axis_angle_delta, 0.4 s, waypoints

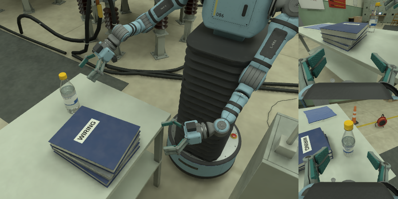R 499 -471 186, 75 -32 -57, -39 -92 0, 105. L 540 -45 59, 56 -80 -21, -82 -57 0, 120. Camera 1038 209 804, -61 -39 -69, -54 84 0

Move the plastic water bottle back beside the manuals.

done
